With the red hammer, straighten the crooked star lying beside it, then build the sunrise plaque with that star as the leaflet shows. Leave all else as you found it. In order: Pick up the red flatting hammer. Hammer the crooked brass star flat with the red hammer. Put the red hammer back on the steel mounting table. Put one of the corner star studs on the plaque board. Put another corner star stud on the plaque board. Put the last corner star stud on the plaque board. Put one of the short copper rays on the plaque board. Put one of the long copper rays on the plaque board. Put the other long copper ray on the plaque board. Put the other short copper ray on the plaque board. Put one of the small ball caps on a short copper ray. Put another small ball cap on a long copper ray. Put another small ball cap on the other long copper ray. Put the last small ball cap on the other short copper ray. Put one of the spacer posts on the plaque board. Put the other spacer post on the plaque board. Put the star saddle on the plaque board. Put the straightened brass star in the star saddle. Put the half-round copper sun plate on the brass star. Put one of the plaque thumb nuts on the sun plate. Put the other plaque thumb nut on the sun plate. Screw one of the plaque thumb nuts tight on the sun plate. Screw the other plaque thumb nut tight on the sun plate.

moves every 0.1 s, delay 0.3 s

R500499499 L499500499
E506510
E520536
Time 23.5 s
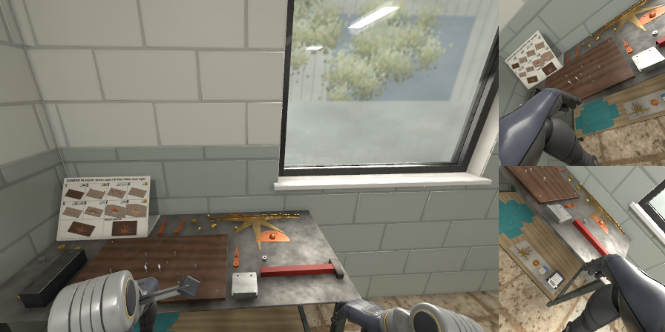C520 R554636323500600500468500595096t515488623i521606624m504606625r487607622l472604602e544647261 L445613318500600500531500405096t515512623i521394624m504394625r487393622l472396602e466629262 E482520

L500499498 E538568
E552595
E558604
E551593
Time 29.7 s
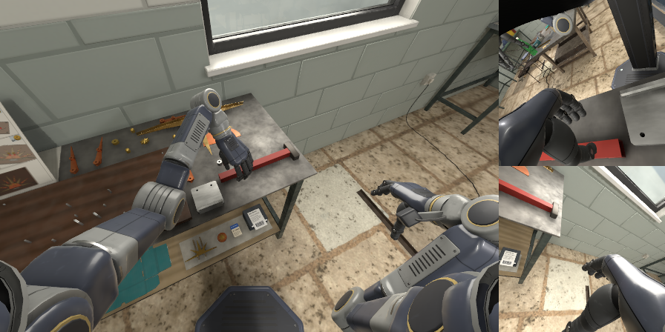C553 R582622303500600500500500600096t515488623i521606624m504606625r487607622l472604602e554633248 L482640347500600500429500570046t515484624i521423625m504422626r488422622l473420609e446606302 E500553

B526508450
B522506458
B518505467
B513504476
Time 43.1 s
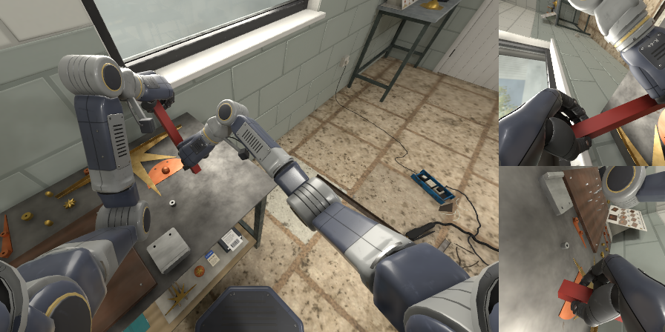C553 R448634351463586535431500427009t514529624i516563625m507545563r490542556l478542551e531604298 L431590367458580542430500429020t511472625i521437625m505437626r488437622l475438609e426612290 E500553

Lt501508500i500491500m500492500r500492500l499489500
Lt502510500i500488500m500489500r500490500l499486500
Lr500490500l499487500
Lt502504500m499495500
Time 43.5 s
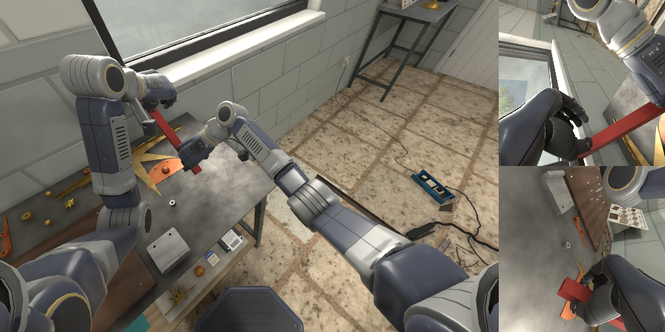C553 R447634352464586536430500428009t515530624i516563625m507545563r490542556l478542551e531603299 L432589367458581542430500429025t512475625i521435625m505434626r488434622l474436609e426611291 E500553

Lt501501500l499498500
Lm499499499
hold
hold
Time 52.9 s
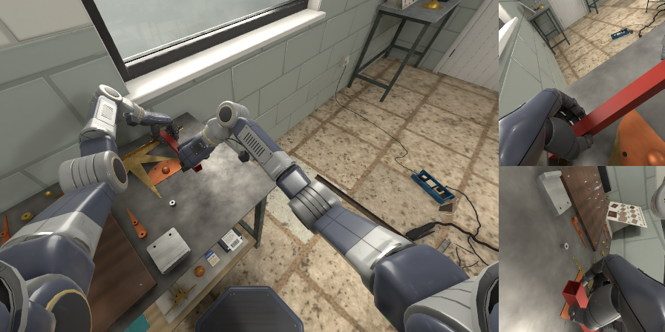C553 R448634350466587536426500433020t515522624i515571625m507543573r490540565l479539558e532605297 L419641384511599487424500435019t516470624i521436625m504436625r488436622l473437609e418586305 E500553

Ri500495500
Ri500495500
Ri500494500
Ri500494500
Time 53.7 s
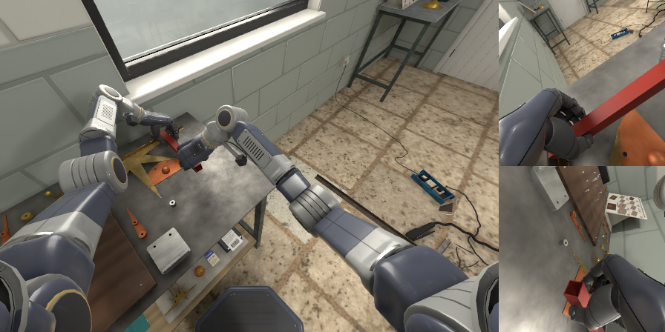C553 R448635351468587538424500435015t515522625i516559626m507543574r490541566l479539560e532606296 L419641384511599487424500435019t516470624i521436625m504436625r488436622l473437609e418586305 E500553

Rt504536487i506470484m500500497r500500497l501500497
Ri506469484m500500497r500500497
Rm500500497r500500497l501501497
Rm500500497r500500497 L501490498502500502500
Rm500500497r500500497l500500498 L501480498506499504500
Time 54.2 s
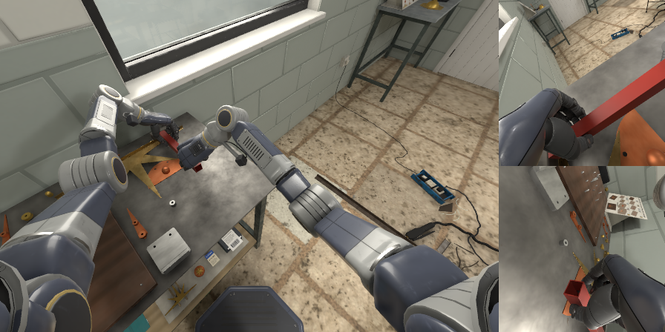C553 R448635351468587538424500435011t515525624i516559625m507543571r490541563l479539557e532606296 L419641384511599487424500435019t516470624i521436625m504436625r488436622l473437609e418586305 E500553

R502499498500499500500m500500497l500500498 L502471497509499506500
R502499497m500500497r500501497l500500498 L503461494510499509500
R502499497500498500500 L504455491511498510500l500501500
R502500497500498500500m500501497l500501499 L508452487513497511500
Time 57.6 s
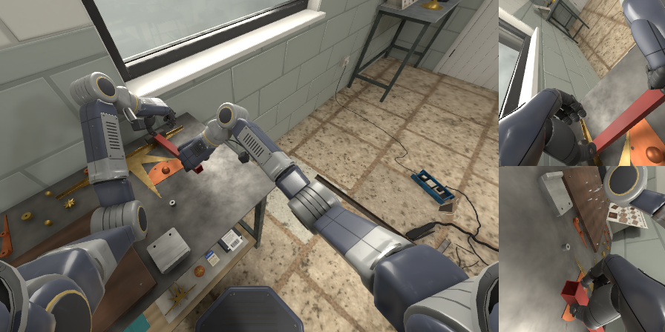C553 R448635350464587535429499429011t514525624i517558625m507545563r490543556l478542551e532605297 L421622377489599510432500427044t515483624i521424625m504424626r487423621l473422609e423609291 E500553

L497530503492500491500
L499520500495500494500t500495500i500504500m500505500r500504500l499504500
L500510499498500497500t500487500i500512500m500513500r500512500l499512500
Li500512500m500513500r500512500l500512500
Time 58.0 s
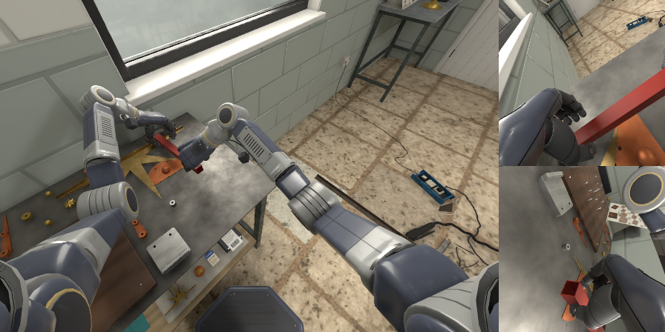C553 R448635350464587535429499429011t515525624i517558625m507545563r490543556l478542551e532605297 L417639381509599492432500427044t515483624i521424625m504424626r487423621l473422609e419601297 E500553

Lt500489500i500513500m500512500r500512500l500512500
Lt500496500i500506500m500502499r500505500l500505500
Lt501494498i500503499m501503498r500501500l500505500
Lt502480493i500508496m501505497r500503499
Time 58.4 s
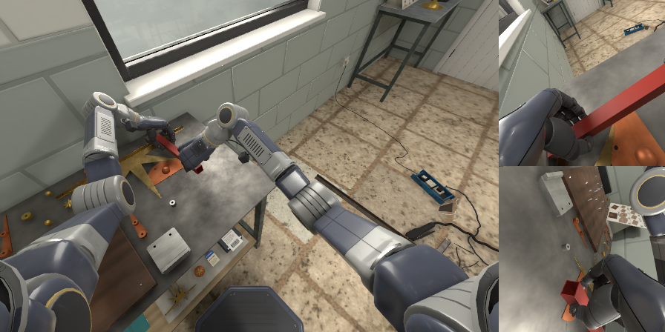C553 R448635350464587535429499429011t515525624i517558625m507545563r490543556l478542551e532605297 L417642381512599490432501427022t515473625i521436626m503436627r487435622l472435609e418599298 E500553

Lt504469487i499515494m501509496r501505498
Lt504467486i499516494m500510496l501503499
Li499517494m500511496
hold
L501497498l500502500
L501496498
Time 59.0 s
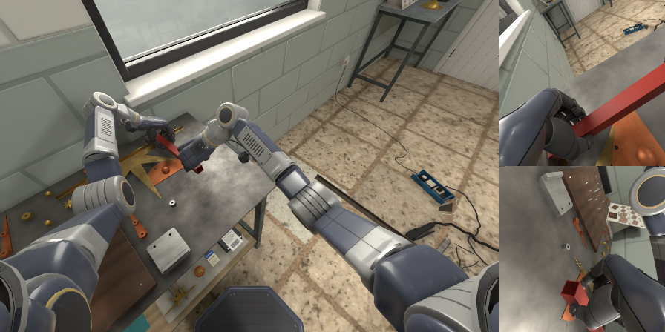C553 R448635350464587535429499429011t515525624i517558625m507545563r490543556l478542551e532605297 L417642381511599490432500427019t515471624i521437625m504437626r488436622l473438609e418599298 E500553

hold
Rt506526492i504477490 L501496499
Rt502509498i501492497
Rt500499500i501501500 Ll501503499
Rt501498500i501502500 L501496499500499500500
Rt500498500i500503500
Rt501497500i500504500
Rt501495499i500510500m500499505r500498504l501498502
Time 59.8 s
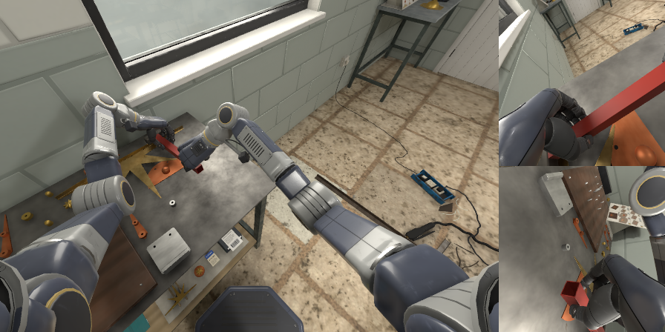C553 R448635350464587535429500429014t514523625i516560625m507545563r490543556l478542551e532605297 L417642381512599490432500427019t515471624i521437625m504437626r488437622l473438609e418599298 E500553

Rt501497499i499509500m500499506r500499504l500499503
Rm499500506r500498507l501498506
Rt501501500m499500506l500499504
R502499499500499500500t500502500m500500505r500500503
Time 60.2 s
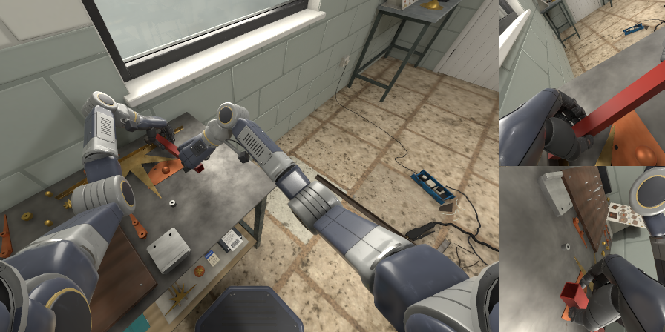C553 R448635350465587535429500429023t515518624i516567625m507544565r490542558l478541552e532605297 L417642381512599489432500427019t516471624i521437625m504437626r488437622l473438609e418599298 E500553

R503501500501497500500t500503500m500499503r500500502l500500502
R504503502501496500500t500505500i499497500m500500502r500500503l501500503
R504503501i499496500
Rt500504500i500496500 Lt502468486i499518493l500501500
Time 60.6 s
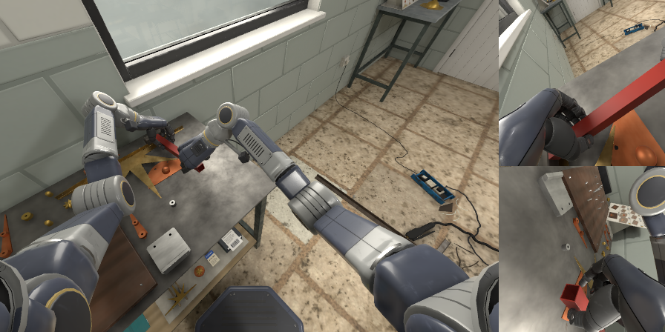C553 R449635350464587535430500428025t515518624i516571625m506543573r490541563l478539557e532604297 L417641381512599490432500427019t516471624i521437625m504437626r488437622l473439609e418599298 E500553

Rt500499500i500495500
Ri500495500
Ri500495500
Ri500495500
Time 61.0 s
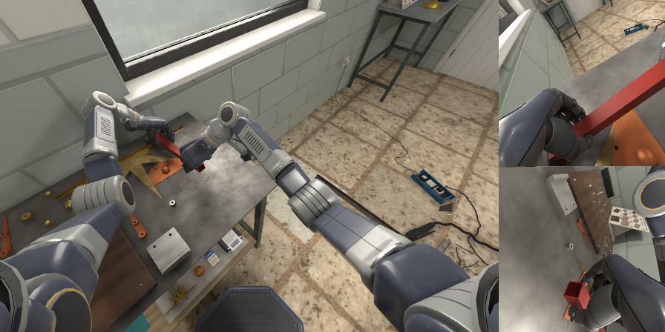C553 R449636351463587534432500426019t515522624i515568625m506543574r490540566l479539560e532604298 L417642381512599489432500427019t516471624i521437625m504437626r488437622l473439609e418599298 E500553

Ri500495500 L501497498
Ri501495500
Ri501494500
Ri501494500
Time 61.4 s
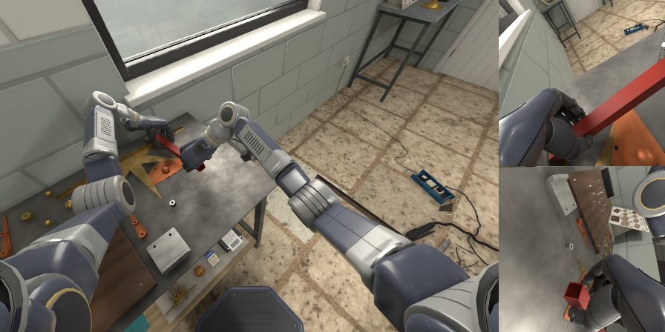C553 R449636351463587534432500426017t515520624i515561626m506543574r490540566l479539560e532604298 L417642381512599490432500427019t516471624i520436625m504437626r488437622l472439609e418599298 E500553

Ri500497500
Rt501515498i502489495m500500499r500500498l500500499
Rt502528493i504478489m500500497r500500497l500500497 Lt501468487
Rt503537488i506470483
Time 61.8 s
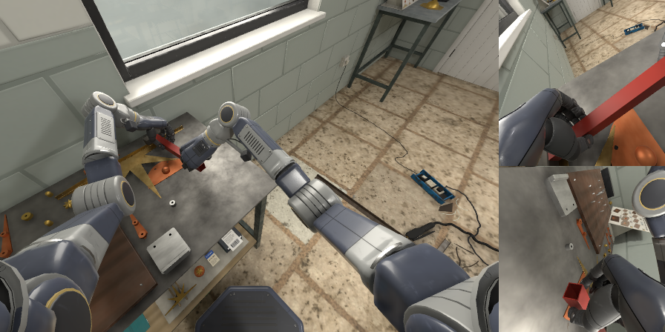C553 R449636350463587534432500426016t515519624i516556626m506543574r490540566l479539560e532604298 L417642381512599490432500427019t516470624i520436625m504437626r488437621l472439609e418599298 E500553

Rt503534488m500500497r500500497l501500497
Rt503535488i506468483m500500497r500500497 L501495499501500501500
Rm500500497l501501498 L502485499503500504500
Rt504534488m500500497r500500497l500500498 L502472499507500508500
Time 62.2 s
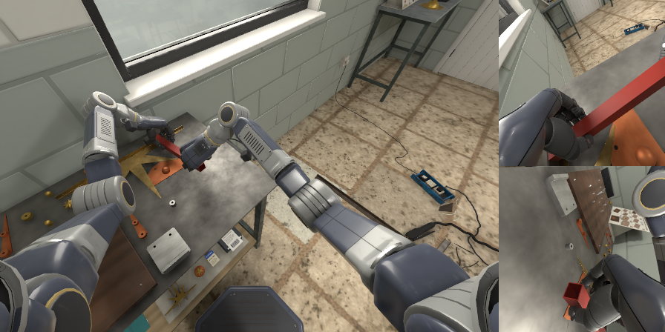C553 R449636351463587534432500426013t515522624i517555625m506544571r490540563l479539557e532604298 L417642380512599489432500427019t516471624i520436625m504437626r488437621l472439609e418599298 E500553

L505460497510501510500
R502499497500501500500i507468482m500500497r500501497l500500498 L509451493512501512500
L514447489513501514500
R501499498500501500500m500500497r500501498l500501498 L518447485514501515500
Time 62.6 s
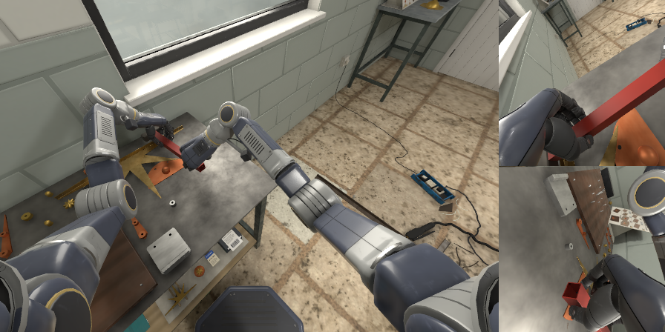C553 R449636350463587534432500426012t515522624i516556626m506544568r490540560l479540554e532604297 L417635381504600497432500427019t515471624i520437625m503437626r488438621l472439609e420604295 E500553

R501498498 L523451481515501515500
R501498498500502500500 L526455477515501515500
Rm500501498r500501499l500501499 L528461474514501514500
R500498499 L529468473512501513500
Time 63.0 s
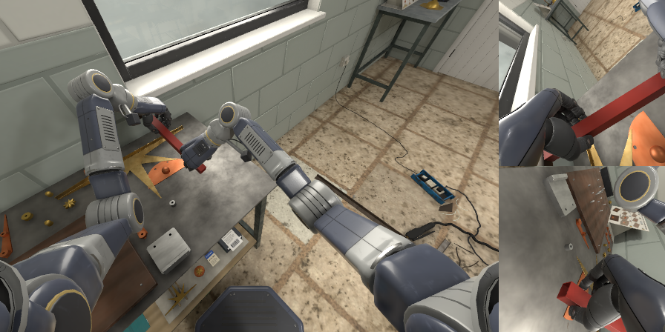C553 R449635350464587534431500427013t515522624i516555626m506544565r490541558l478540552e532605297 L422614377482597517431500428019t515471624i520437625m503437625r488438621l473439609e423610291 E500553

L526476476510501511500
R500497499501501500500 L521485480508501509500t500475491i500513496m501507498r500502499
L512493488505500505500t500491498i500505499m500502500r500501500
R501498500 L506497494t500501500i500499500m500499500r500499500l500499500
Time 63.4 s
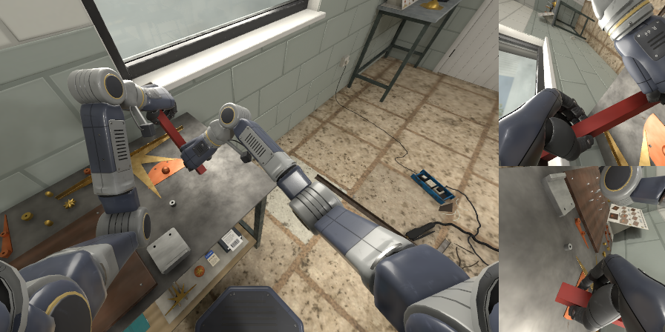C553 R449635350464587535430500428013t515522624i516555625m506545563r490542556l478542551e532605297 L432599367463585537430500429019t515471624i520437625m503438625r488438621l473439609e427615286 E500553

Lt501502500i500498500m500498500r500498500l500498500
L502498498t501503499i500497499m500497499r500497500l500497500
Lt501507500i500492500m500493500r500492500l500491500
Lt500510500i500489500m500488500r500489500l500488501
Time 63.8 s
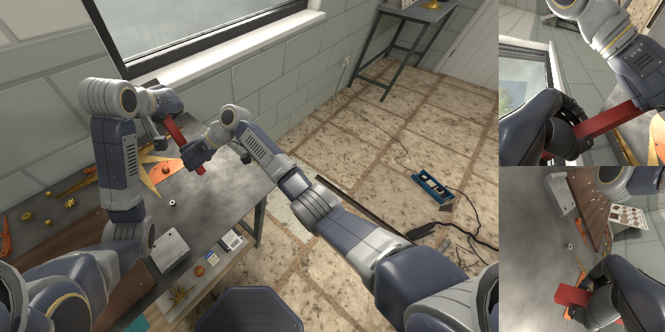C553 R450636350464586536430501429013t516522624i516555625m506545563r490542556l478542551e533606297 L436597364458580542429501429022t514473625i520436625m503436626r488437621l473438609e428617285 E500553

Lr500490500l500488500
R502498498500500500500 Lt500504500i501495500l500492500
hold
hold
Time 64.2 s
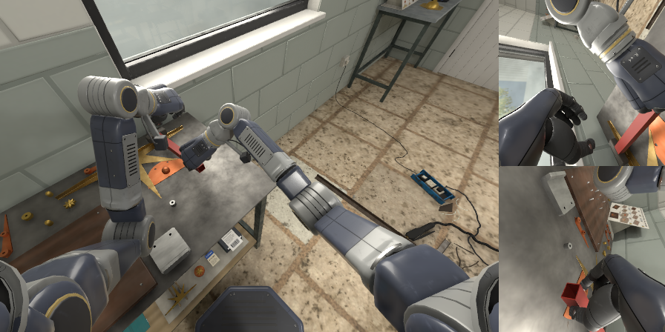C553 R449635350464586536430500429013t514522624i516555625m506545563r490542556l478542551e533605297 L436597364458581542429500429039t515481624i520426625m504427626r488427621l473427610e428617285 E500553

hold
hold
L496507504497500497500
L490517511493499493500
R501498499 L482526518489499489500
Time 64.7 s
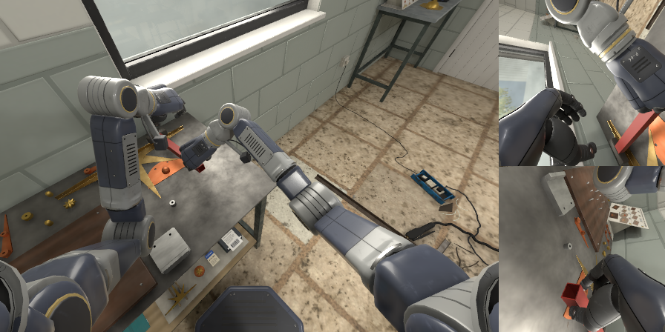C553 R449635350464587535430500429013t514522624i516555625m506545563r490542556l478542551e532605297 L436597364458581542429500429044t515483624i521423625m504423626r488424621l473422610e428617285 E500553

L478533522486499486500
L476538524485498484500
L476540524485498484500
L477541522485499484500
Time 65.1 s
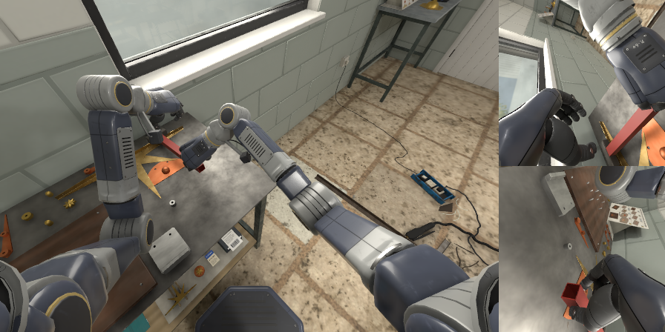C553 R449635350464586535430500429013t514522624i516555625m506545563r490542556l478542551e532605297 L430606369469590530430500428044t515483624i521423625m504423626r488424621l473422610e426614287 E500553

L481543519485499484500
L487543512486499485500
Rt505535487i506469483r499501499 L492540506488499487500
L497531503492499491500
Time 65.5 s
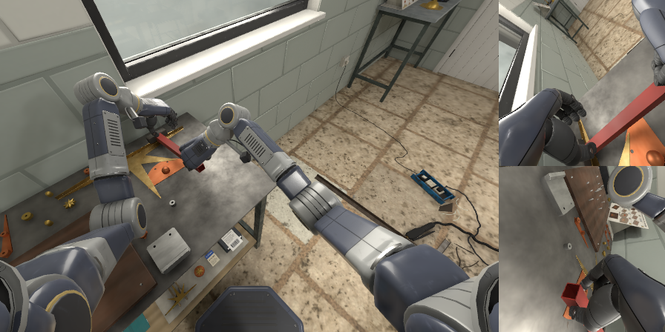C553 R449635350464587535430500429013t514522624i516555625m506545563r490542556l478542551e532605297 L421625379492599507432500427044t515483624i521423625m504423626r488424621l473422610e422606294 E500553

L499520501495500494500t500495500i500504500m500505500r500504500l500503500
L500510499498500497500t500487500i500512500m500513500r500511500l500510500
Lm500513500r500511500l500510500
Lt500489500i500512500m500513499r500511500l500511500
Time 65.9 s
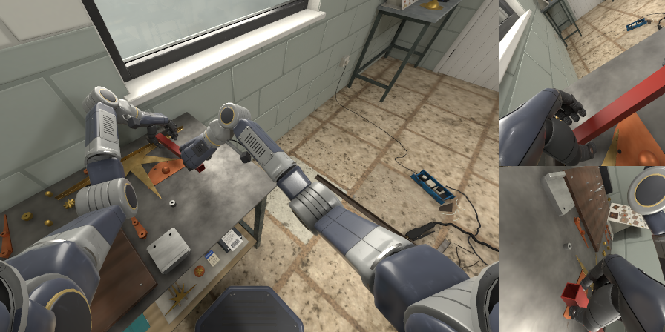C553 R449635350464587535430500429013t515522624i517555626m506545563r490543556l478542551e533605297 L418641382510599490432499426044t515483624i521424625m504423626r488424621l473422610e419598299 E500553

Li500505500m500502499r500504500l500505500
Lt500495498i500503499m501503498r500501500l500506500
Lt502481493i499508497m501506497r500503499
Lt503470487i499514494m501509496r500504499
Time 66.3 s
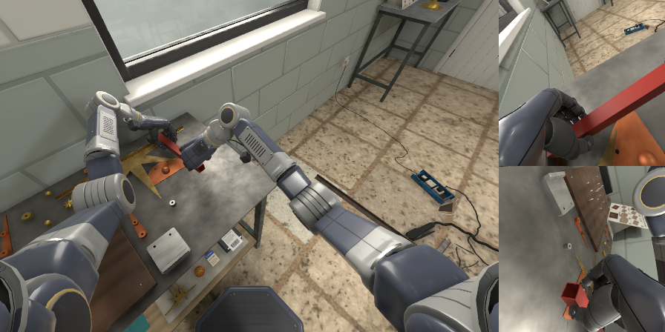C553 R449635350464587535430500429013t515522624i517555626m506545563r490543556l478542551e532605297 L418642382512599489432500426021t515472625i521435626m503435626r488435622l473434610e419598299 E500553

L501496498t504468486i499516494m500510496r500505498l500504499
R501498498 L501485498503500504500t503468487i499517494m500511496
R500498497t506535488i506469483 L501472498507500508500l501504499
R500499495 L504458496511500510500r501504499
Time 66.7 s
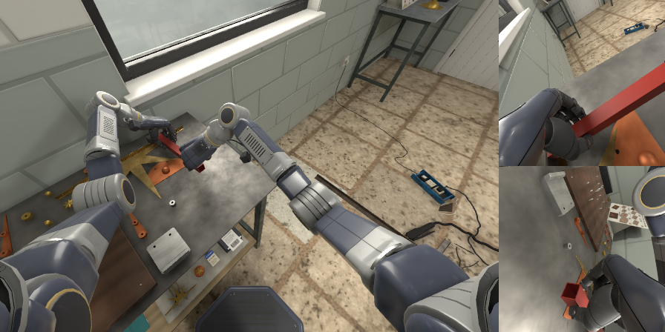C553 R449635350464586535430500429013t515522624i517555626m506545563r490543556l478542551e532605297 L418642382511599489432500427019t515470624i521436625m504436625r487436622l472436610e419598299 E500553

R499500494 L507448492512501512500t504467486r501503499
R498499494 L511444486514501514500
R497499494 L516444482515501515500
R497499493 L520449476514501515500
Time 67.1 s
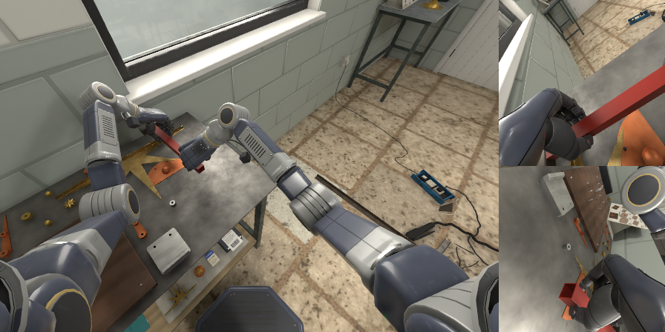C553 R449635349464586536430500429013t515522624i516555625m506545562r490543556l478542551e533606296 L418628380496600503431499427019t515471624i520437625m503437625r488437621l473438609e421605294 E500553

R496499494e500498502 L524452473514502515500
R496499494 L526459470514502514500
R498498496500501500500 L526466470513501513500t504466485m501508497r500502500l499502500
R499499496 L524474473510500510500
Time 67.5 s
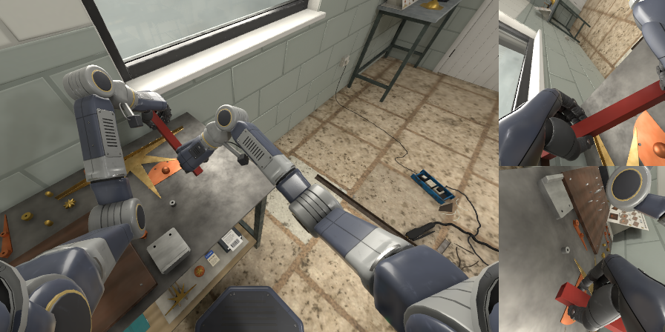C553 R447634347464586535430500429013t517522624i516555625m506545562r490543556l478542551e533606296 L424607372474593525430500429019t515471624i520437625m503437625r488437621l473438609e424611289 E500553

R499499497 L521484479508500508500t503474491i500512496m501506498r500501500l499501500
L513492488505500505500t501491498i500504499m500502499l500501500
Rt502536487 L505496495t500501500i500499500m499499500r500499500l501499500
Lt500502500i500498500m499498500r500498500l500498500
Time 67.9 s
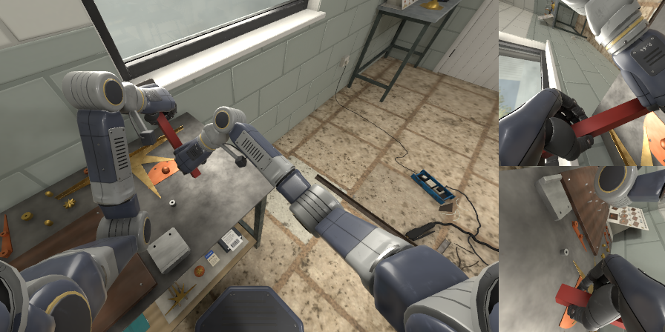C553 R446634346465587536429500429013t518522624i516555625m506545562r490543556l478542551e533607296 L433596362460582540429500430019t515471624i520437625m504437625r488437621l472438610e426616285 E500553

Lt500503500i500497500m500497500r500497500l500497500
Lt500504500i500496500m500496500r500496500l500495500
Lt500511500i500488500m500489500r500489500l500486500
L501500499t500508500i500491500
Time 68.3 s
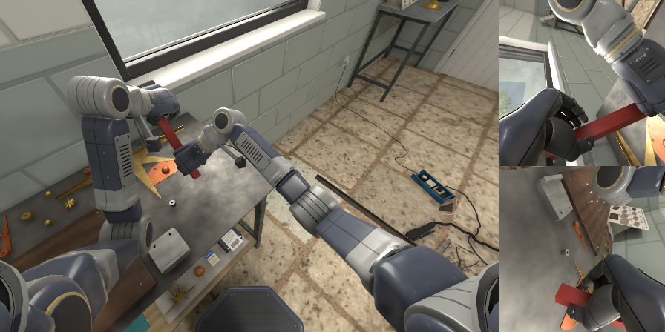C553 R446635346465587536429500429013t518522624i516555625m506545562r490543556l478542551e533607296 L434595361458581542429500430024t515474625i520435625m503435625r488435621l473436610e427616285 E500553

Lm501493500
hold
Li501499500r500499500
hold
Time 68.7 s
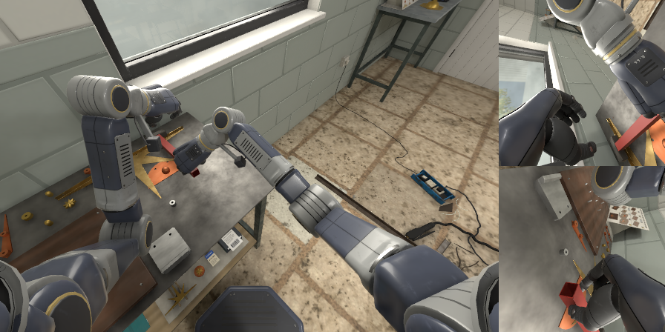C553 R446634346465587536429500429013t516522624i516556626m506545562r490543556l478542551e532606296 L434595361459581541429500430043t515483625i520425625m504424625r488424621l473422610e427616285 E500553

hold
Rt503535488
Lt500499500
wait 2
L496507504497500497500
L490517510493500493500
L483527518489501489500
L478535523486501486500
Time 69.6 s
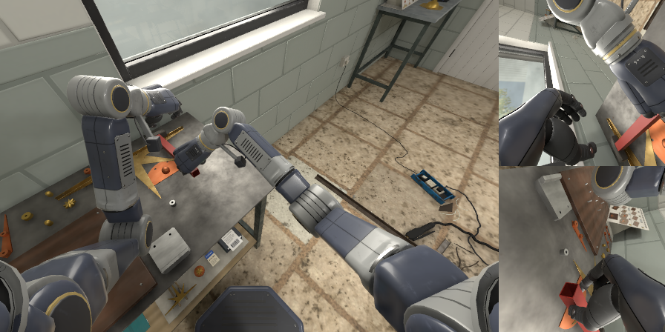C553 R446634346465587536429500429013t516522624i516556626m506545562r490543556l478542551e532606296 L434596361459581541429500430044t515483625i521424625m504423625r488423621l473422610e427616285 E500553

L476539525485500485500
L477541524485500485500
L479542522485500485500
L481542519486500485500
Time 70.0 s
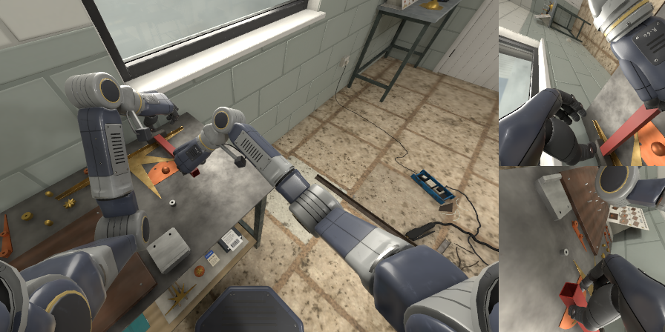C553 R446634346465587536429500429013t516522624i516556626m506545562r490543556l478542551e532606296 L426610370475594525428499430044t515482625i521424625m504423625r488423621l473422610e424613288 E500553

L487542513487501486500
Rt502535487 L492541507488500487500
L497533503490500491500
L499522501493500494500t500497500i500502500m500503500r500502500
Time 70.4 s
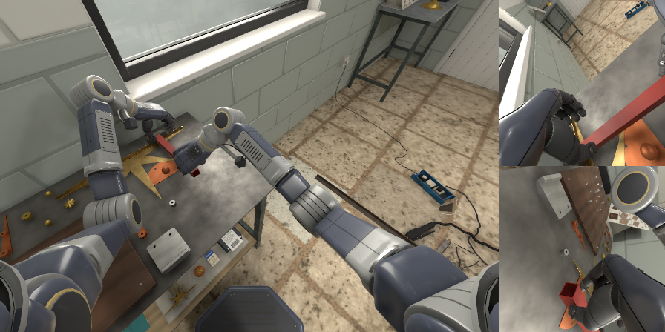C553 R446634346465587536429500429013t516522624i516556626m506545562r490543556l478542551e533606296 L418629378498600502428500431044t515482625i521424625m504423625r488423621l473422610e419604295 E500553

L500511500497500497500t500488500i500511500m500511500r500511500l499509500
Lt500487500i500512500m500512500r500512500l499510500
L501499498t500487500i500512500m500512500r500512500l500510499
Lt500498499i500501500m500501500r500506500l500507499
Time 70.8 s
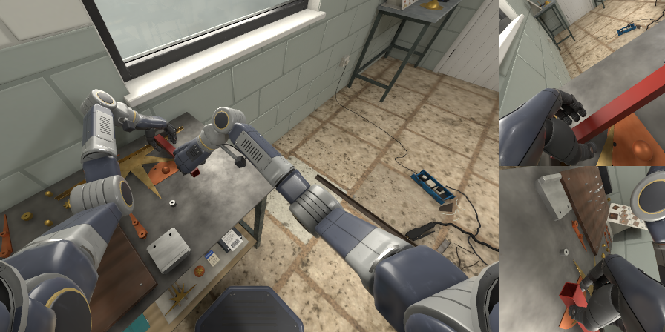C553 R446634346465587536429500429013t516522624i516556626m506545562r490543556l478542551e533606296 L417642380511599488428500431041t515481625i521425625m504425625r488425621l473422610e417597299 E500553

L501499498500500500500t501488495i499505498m500502498r500502500
Lt503475490i499511496m500505497r500504499
Lt504467486i499515494m500508496r500505498
Lt503469487m500508497l501502500
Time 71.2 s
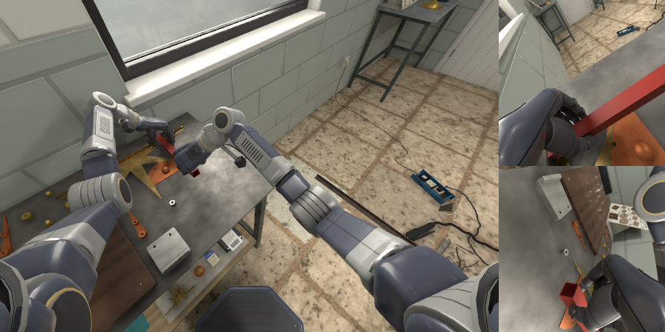C553 R446634346465587536429500429013t516522624i516556626m506545562r490543556l478542551e533606296 L417642380511599488428500431023t515472625i521435626m504435626r488436622l472434609e417597299 E500553

Lt503469487i499516495m500509497r501506498
Lr501505498
L502497499i500516495l500502500
L501496499
hold
Rt501530490i505473486
Rt500513498i502488496 L502496498
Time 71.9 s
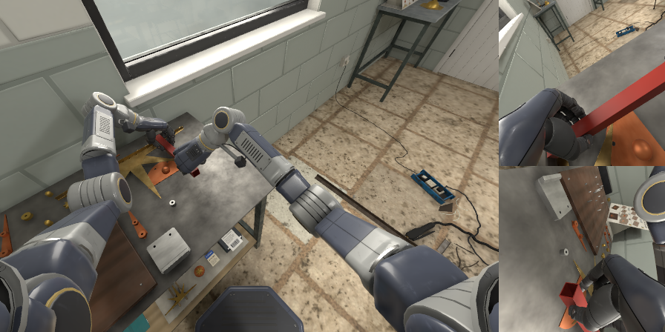C553 R446634346465587536429500429013t515522624i516556626m506545562r490543556l478542551e533606296 L417642379511599488427500431019t515470624i521436625m504435625r488435622l472436609e417597299 E500553

Rt500499500i500501500
Rt500498500i499502500
Rt500498500i499503500 L501496499
Rt500497499i500503499
Rt500494499i499514499m500499504r500499504l500499503
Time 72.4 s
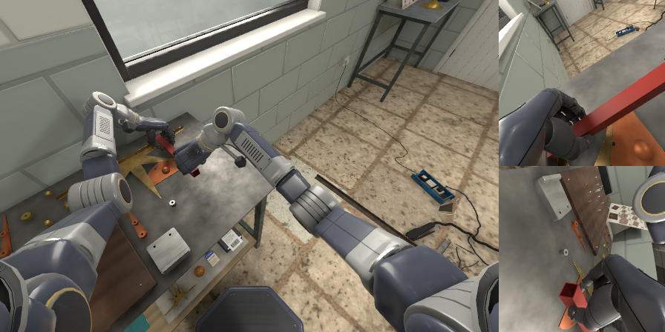C553 R446634346465587536429500429016t516520625i516557626m506545562r490543556l478542551e533606296 L417642379511599488427500431019t515470624i521436625m504435625r488435622l472436609e417598299 E500553

Rt499496500i499513500
Rt499499500m500499508r500498507l501498506
Rt500502500m500500506l501499504
Rt500504500m500500503r500501503l500500503
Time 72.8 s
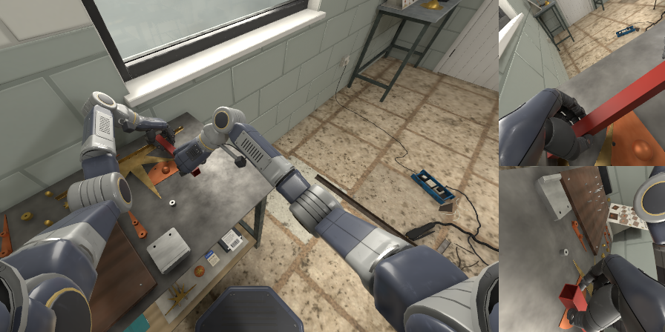C553 R446634346465587536429500429027t515515624i515569625m506544565r490542559l478541553e533606296 L417642379511599488427500431019t515470624i521436625m504435625r488436621l472436609e417597299 E500553

Rm500500502r500500502l500500502
Rt500503501m500500502r500500502l501499502
Rt500503501r500499502l501499502 Lm501508497l500502500
Rt500503500m500500502
Rm500500502
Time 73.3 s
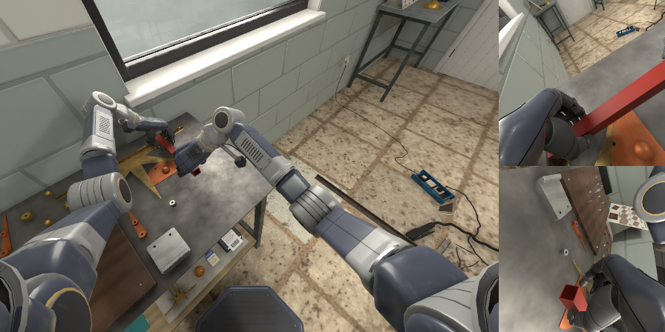C553 R446634346465587536429500429025t515517625i515572626m507543572r490541565l479539559e533606296 L417642379511599488428500431019t515470624i521436625m504436625r488436621l472436609e417597299 E500553

Lt503469487l500503499
R502503502500501500500t500502500
R503507506500502500500i500497500
R503506505t500501500i500494500
Ri500494500
Rt500499500i500494500
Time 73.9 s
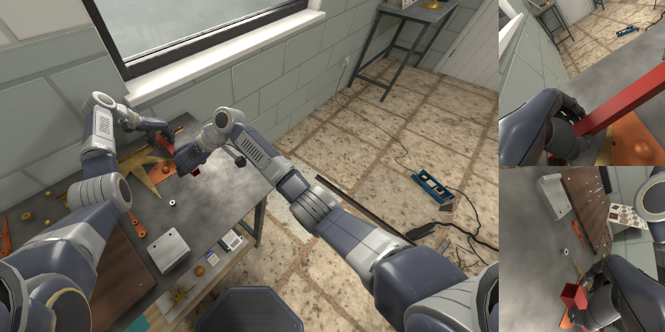C553 R447635347465587536428500430023t515519625i515572626m507543574r490541566l479539559e533606296 L417642380511599488427500431019t516470624i521436625m504436625r488436621l472437609e417597299 E500553

Ri501494500
Ri501494500
Ri501494500
Ri500494500
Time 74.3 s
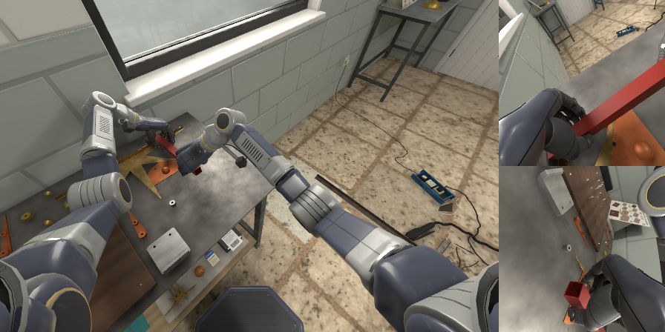C553 R447637348466587536428500431019t515520625i515565626m507543574r490541566l479539559e533606296 L417642380511599488428500431019t516470624i521436625m504436625r488436621l472437609e417597299 E500553

Ri500494500
Ri501493500
Rt501512498i502490496m500500499
Rt502526494i504480490m500500497r500500497l500501498 Lt501470487l501502500
